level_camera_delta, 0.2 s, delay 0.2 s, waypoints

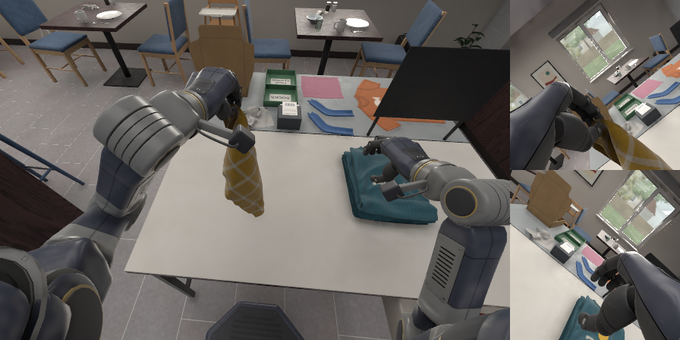R 292 408 334, -3 92 40, -7 -40 91, 52, tips 15 13 124, 21 80 126, 4 80 125, -13 81 122, -27 83 109. L -44 268 370, 18 82 54, -25 57 -78, 0, tips 16 -44 122, 21 -57 125, 5 -55 125, -12 -51 122, -28 -53 109. Base. Head 5 52. Camera 1560, 0 79 61, 100 0 0

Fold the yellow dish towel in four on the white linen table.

R504500497500500500499t500500500i500501499m500500500r500501500l500501500 L504499497500499501501t502487494i499512495m500504498r500499500l500499500 B502503500 E500500
